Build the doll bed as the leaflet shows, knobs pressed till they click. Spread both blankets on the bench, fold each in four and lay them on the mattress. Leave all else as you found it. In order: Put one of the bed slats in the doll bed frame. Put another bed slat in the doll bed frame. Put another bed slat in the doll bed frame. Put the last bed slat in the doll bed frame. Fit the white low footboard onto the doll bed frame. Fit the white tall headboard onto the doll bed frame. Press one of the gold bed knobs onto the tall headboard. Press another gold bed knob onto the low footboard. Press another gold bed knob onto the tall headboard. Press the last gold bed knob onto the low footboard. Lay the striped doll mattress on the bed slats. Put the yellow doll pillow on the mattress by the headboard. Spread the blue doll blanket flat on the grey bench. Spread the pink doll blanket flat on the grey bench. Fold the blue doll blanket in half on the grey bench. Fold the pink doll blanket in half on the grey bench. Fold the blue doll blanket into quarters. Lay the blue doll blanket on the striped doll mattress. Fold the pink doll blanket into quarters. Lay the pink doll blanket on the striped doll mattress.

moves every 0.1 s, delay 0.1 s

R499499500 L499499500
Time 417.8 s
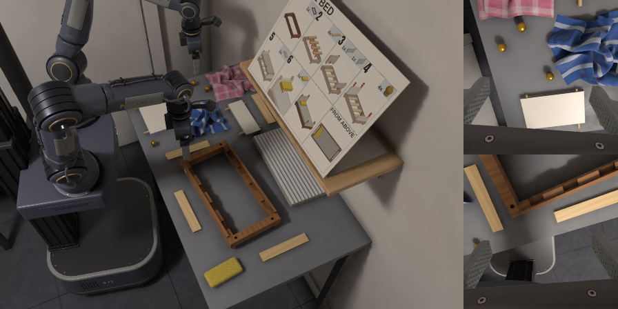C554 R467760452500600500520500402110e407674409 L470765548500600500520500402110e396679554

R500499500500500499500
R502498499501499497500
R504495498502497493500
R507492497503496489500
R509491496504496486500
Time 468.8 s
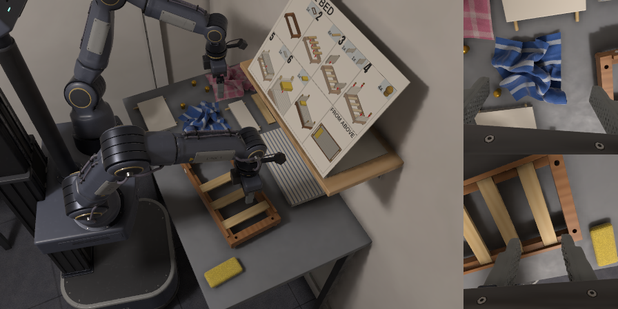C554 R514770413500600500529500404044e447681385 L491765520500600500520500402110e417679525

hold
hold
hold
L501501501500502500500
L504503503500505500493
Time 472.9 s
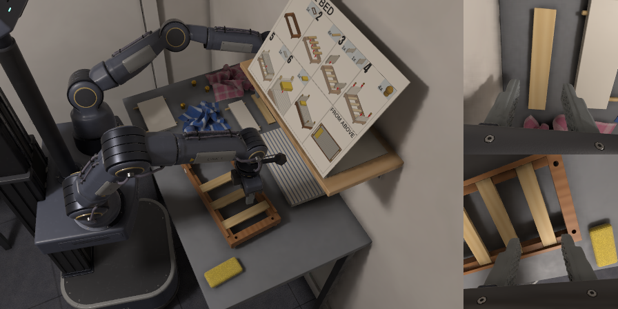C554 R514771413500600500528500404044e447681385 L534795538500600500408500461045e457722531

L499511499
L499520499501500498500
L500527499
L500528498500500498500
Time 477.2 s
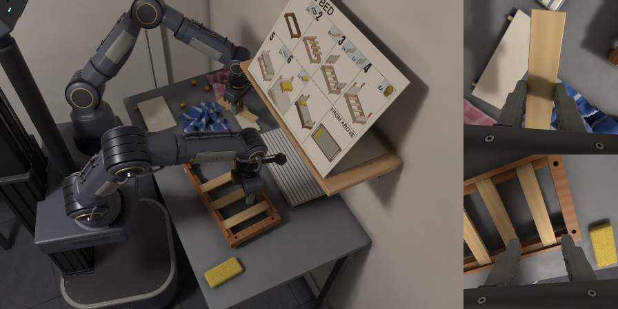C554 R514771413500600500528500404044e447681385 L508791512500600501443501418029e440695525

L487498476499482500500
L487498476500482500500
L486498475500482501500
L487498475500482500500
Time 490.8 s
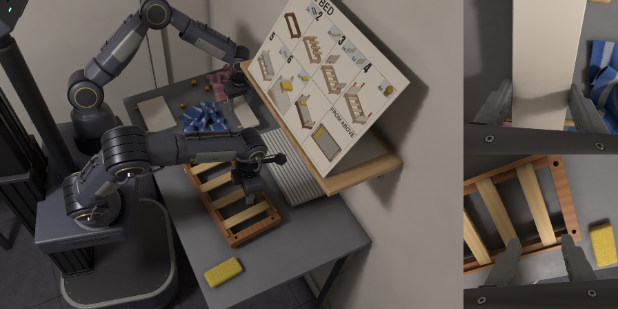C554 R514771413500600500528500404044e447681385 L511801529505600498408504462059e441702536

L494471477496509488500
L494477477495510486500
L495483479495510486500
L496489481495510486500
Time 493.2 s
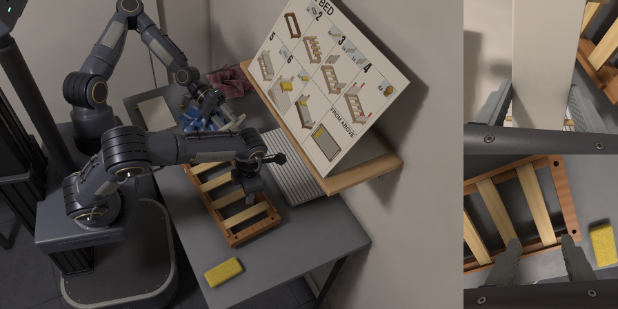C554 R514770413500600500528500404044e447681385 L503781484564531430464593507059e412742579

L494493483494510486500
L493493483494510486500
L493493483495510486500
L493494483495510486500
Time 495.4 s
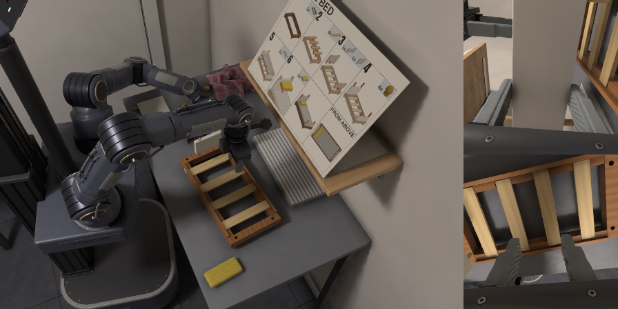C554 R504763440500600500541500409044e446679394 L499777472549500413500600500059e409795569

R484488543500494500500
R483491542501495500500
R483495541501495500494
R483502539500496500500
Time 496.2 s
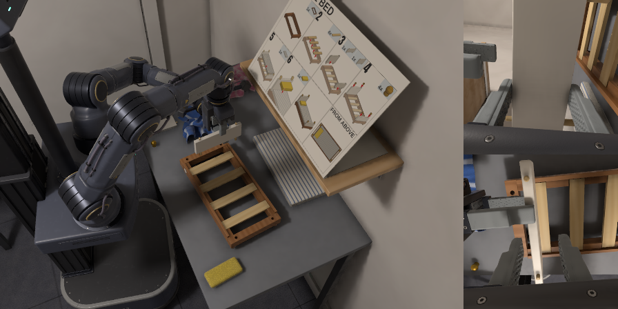C554 R493763469500600499549500413038e449681408 L499777472549500413500600500059e409795569

R498501502
hold
R499500499501499500497
R499500498501499500497
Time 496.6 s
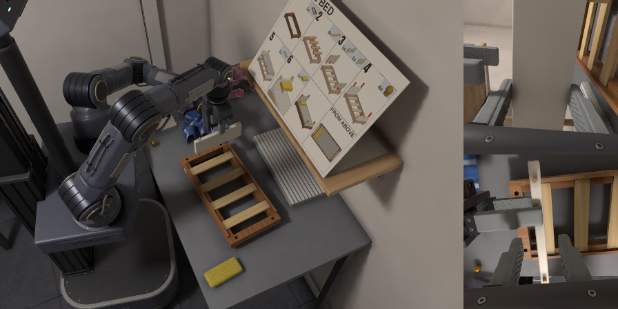C554 R492764470500600500550500413038e449681409 L499777472549500413500600500059e409795569

R499499498500500500500
hold
hold
hold
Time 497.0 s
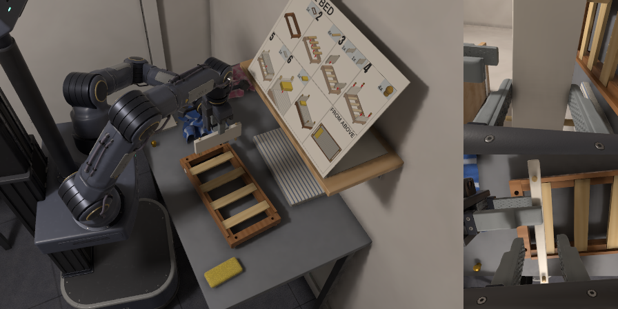C554 R492764470500600500550500413035e449681409 L499777472549500413500600500059e409795569

hold
hold
R499500498
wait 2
R500499499
hold
R499501499
R499504499
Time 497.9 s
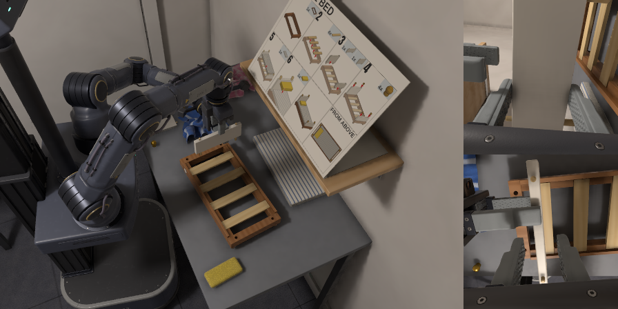C554 R493764469500600500550500413035e449681409 L499777472549500413500600500059e409795569

R499509500500500500497
R499514500500500500497
R499518499
R499519499
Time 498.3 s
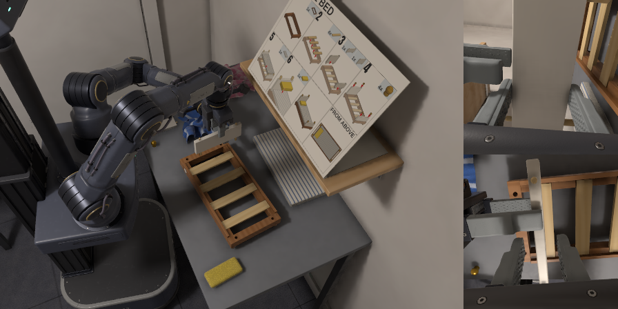C554 R492769470499600500550500413032e450682410 L499777472549500413500600500059e409795569

R499517499
R499512500
R499506500
hold
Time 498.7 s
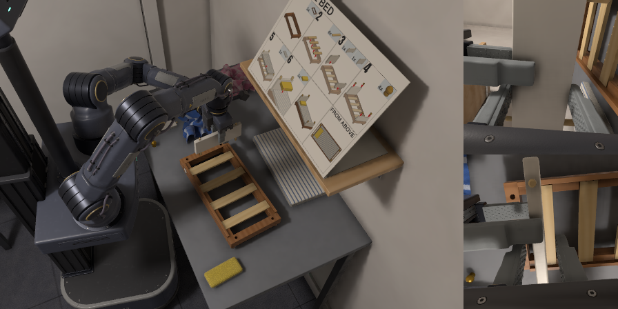C554 R492775470500600500550500413032e452683411 L499777472549500413500600500059e409795569

R499500499500500499497
R499499499500500499497
hold
hold
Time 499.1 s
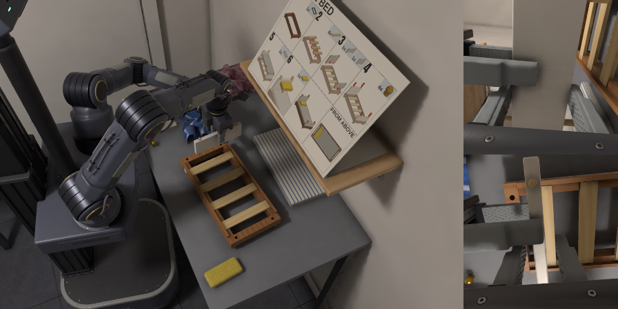C554 R492775470500600500550499413029e452683411 L499777472549500413500600500059e409795569

hold
hold
R499499499501500500471
hold
R499500499500500500500
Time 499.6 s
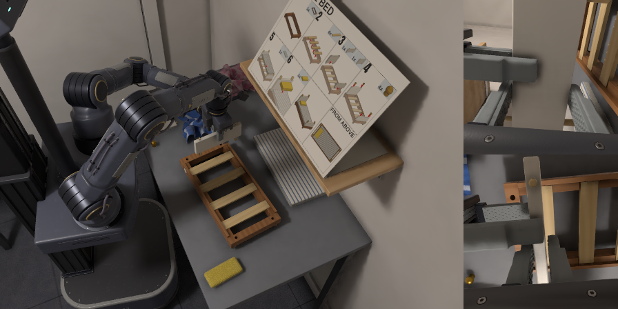C554 R492775470500600500550500413011e452683411 L499777472549500413500600500059e409795569

hold
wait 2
L499499499500500499526
hold
hold
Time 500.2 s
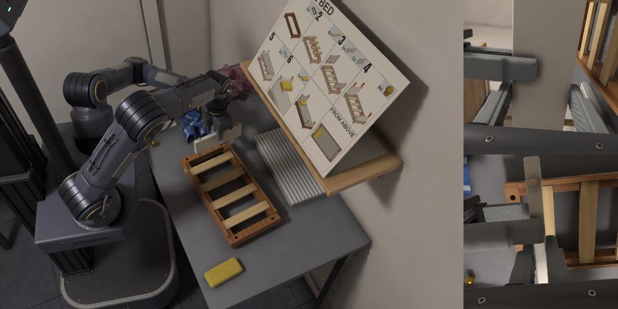C554 R492775470501600500550500413011e452683411 L499777472549500413500600500059e409795568

hold
hold
hold
hold
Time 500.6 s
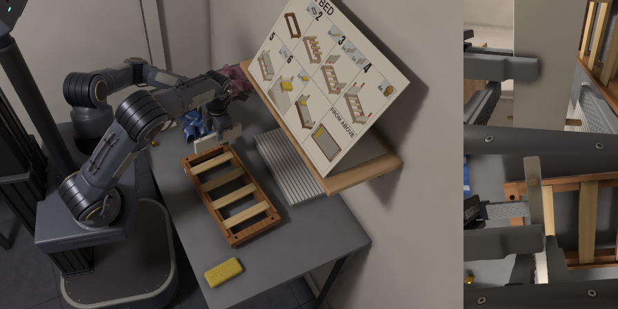C554 R492775470500600500550500413011e452683411 L499777472549499413501600500085e409795568

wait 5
L497500503500500500503
L493500509500500500511
L488498517
L483497522501500500521
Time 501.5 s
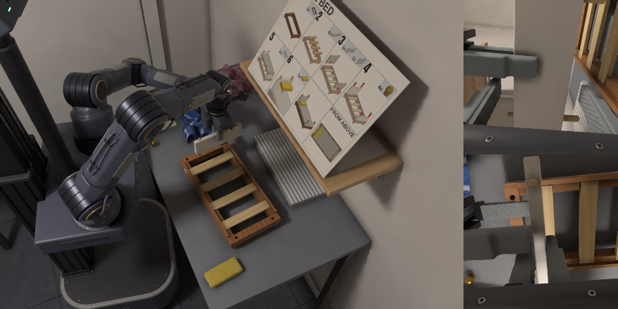C554 R492775470500600500550500413011e452683411 L496777476549499413500600500085e404796569

L479497525
L478497524500500500511
R500499499 L482497518
L488498510
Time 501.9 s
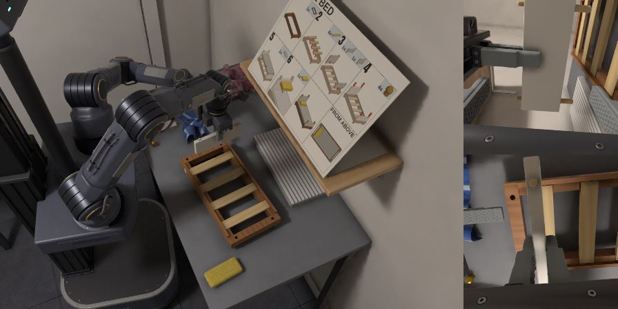C554 R492775470500600500550500413011e452683411 L488776486550500413500600500110e392797571

L494498504
hold
L499499499
hold
R499499498
R501499493
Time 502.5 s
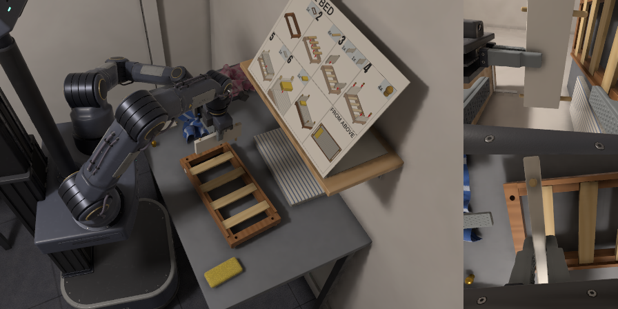C554 R492775470500600500550500413011e452683411 L487775487549500413500600500110e390797571

R505499485
R511500472
R515500462
R517500455
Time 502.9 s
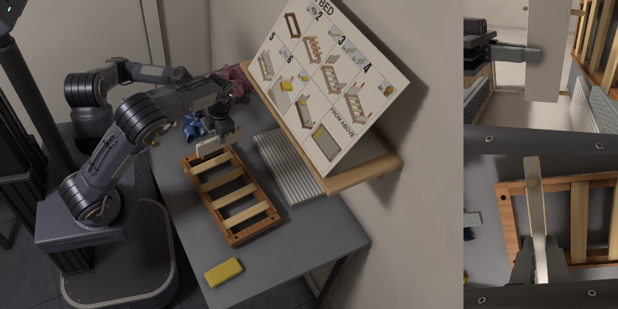C554 R496776462500600500550500413011e452683405 L487775487549500413500600500110e390797571

R517500453
R519500452
R518500453
R518501453
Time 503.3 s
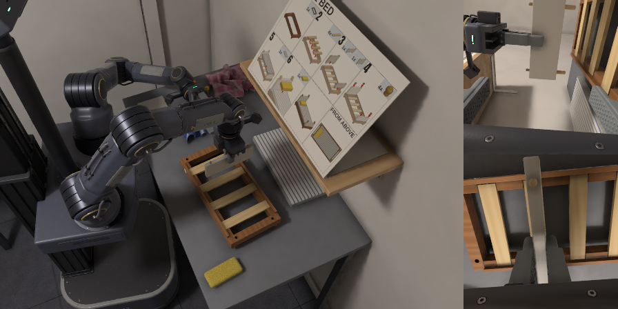C554 R504776443500600500550500413011e451682395 L487775487549500413500600500110e390797571

R518501453
R519500452
R518500453
R519502453
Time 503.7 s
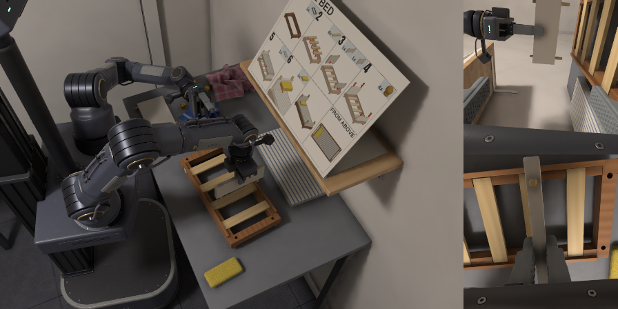C554 R510776427500600500550500413011e451683390 L487775487549500413500600500110e390797571

R518505455
R516511461
R513518467
R509522479
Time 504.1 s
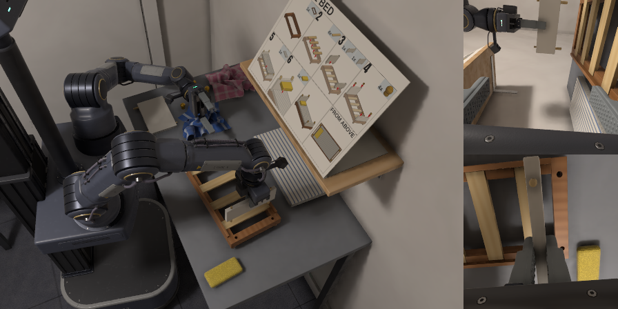C554 R519780407500600500550500413011e454686383 L487775487549500413500600500110e390797571

R505522487
R502515495
R500509498
hold
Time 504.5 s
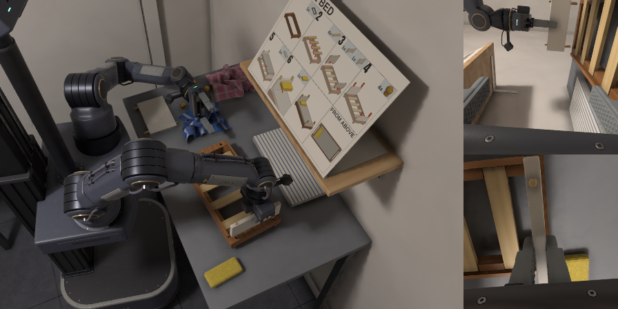C554 R521788402500600500550500413011e457689382 L487775487549500413500600500110e390797571

hold
hold
R499499500
hold
R499499500
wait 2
R499499500
R499500500
R499501500
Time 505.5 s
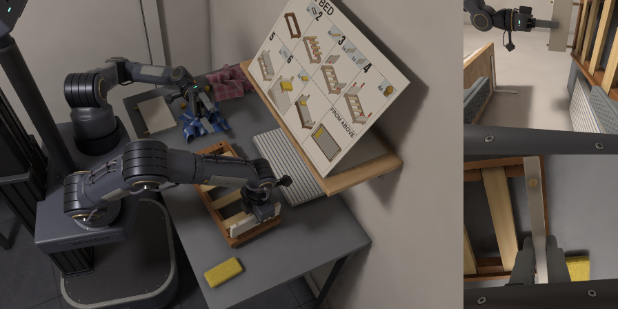C554 R521788403500600500550500413011e457689383 L487775487549500413500600500110e390797571

R499503500
R499503500
R499503500
R499503500
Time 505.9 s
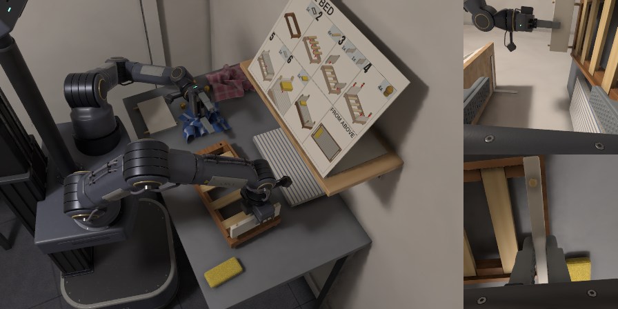C554 R521790403501600500550500413011e457689383 L487775487549500413500600500110e390797571

hold
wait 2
R499502499
hold
R499504500
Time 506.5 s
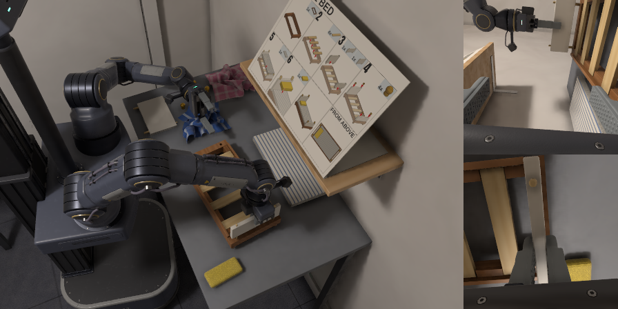C554 R521790403501600500550500413011e458690383 L487775487549500413500600500110e390797571

R499505500
R499507500
R499507500
R499508499
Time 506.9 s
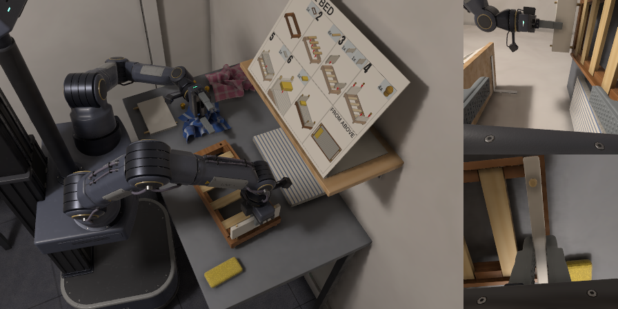C554 R521792403501600500550499413011e459690383 L487775487549500413500600500110e390797571

R499508499
R499506500
R499505500
hold
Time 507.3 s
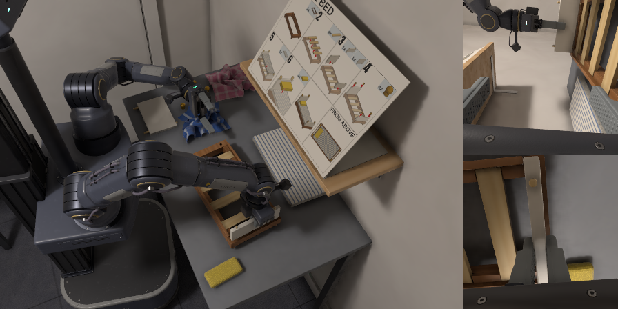C554 R521794403501600500550500413011e459691383 L487775487549500413500600500110e390797571

hold
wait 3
R499504500
R499505500
R499505500
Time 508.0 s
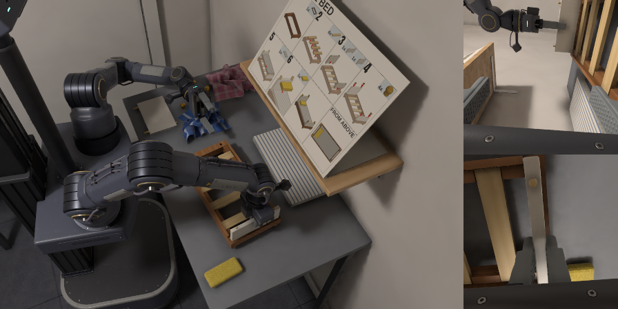C554 R521794403501600500550499413011e460691383 L487775487549500413500600500110e390797571

R499506500
hold
R499507500
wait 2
R499506500
R499505500
R499503500
R499502500
R499501500
R499500500
hold
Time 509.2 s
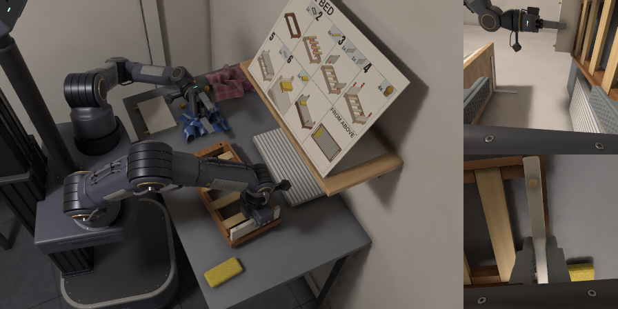C554 R521794403501600500550500413011e459691383 L487775487549500413500600500110e391797571

hold
R499500500500500500525
hold
hold
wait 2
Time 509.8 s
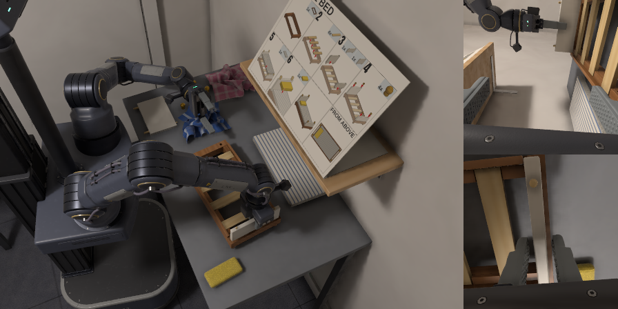C554 R521794403501600500550500413036e459691383 L487775487549500413500600500110e390797571

hold
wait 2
R499493499
R499484500
R497471502
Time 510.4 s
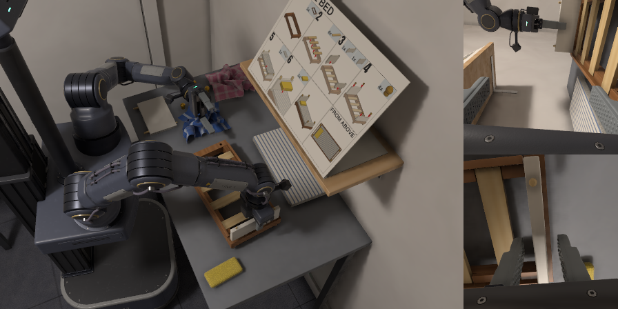C554 R521791403501600500549500413036e458690383 L487775487549500413500600500110e390797571

R495463505
R489459511
R483461516
R479464521
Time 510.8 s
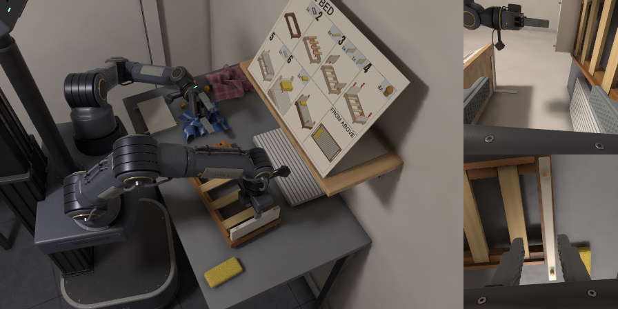C554 R517776407501600500549500413036e450684383 L487775487549500413500600500110e390797571

R478469521
R483477517
R488485511
R494493505
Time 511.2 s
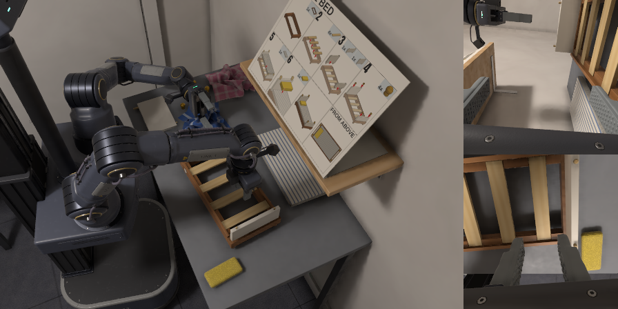C554 R511766414501600500549499413036e443679384 L487775487549500413500600500110e390797571

hold
hold
hold
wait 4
L498500502501499502500
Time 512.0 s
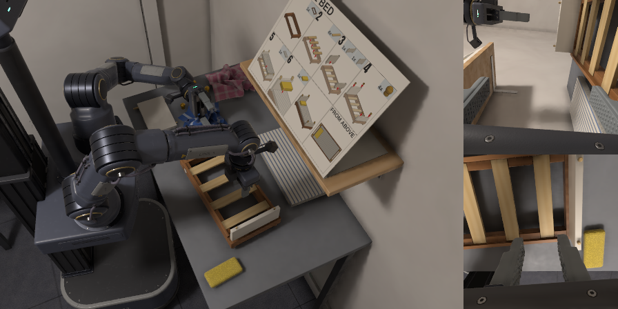C554 R510766415501600500549500413036e443679384 L487775487549500413500600500110e390797571

L496500504501497504500
L492501508503494508500
L489501511504492511500
L487502514504491512500
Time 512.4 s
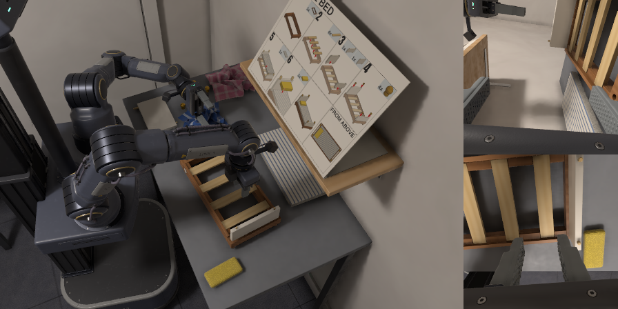C554 R510766415501600500549500413036e443679384 L484776490555508417490599503110e385787577

L487502514504491513500
L487502514505491514500
L487501514505490514500
L486501515505490513500
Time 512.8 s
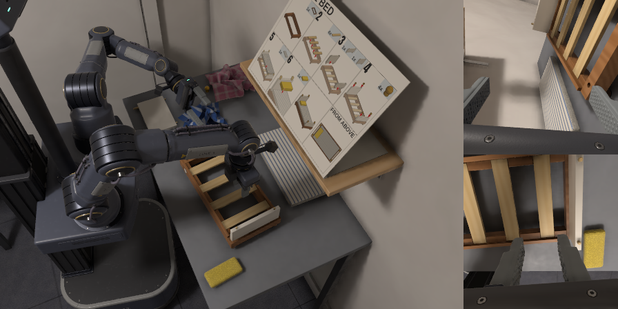C554 R510766415501600500549500413036e443679384 L479777496563524426470595506110e377763583

L486502515505490513500
L486502515504491513500
L486502515504491514500
L485502515505490514500
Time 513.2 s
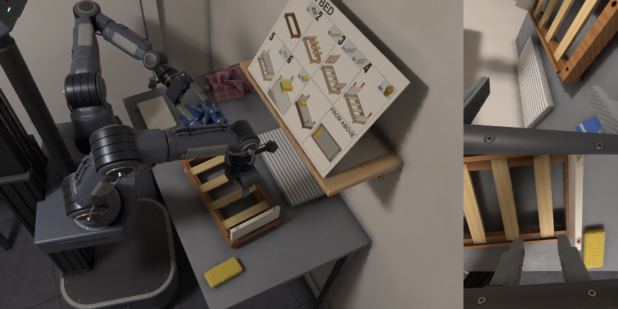C554 R510766415501600500549500413036e443679384 L474778502566539436454589506110e372744582

L485502515505490514500
L485502514504491513500
L485502515504491513500
L485501515505491513500
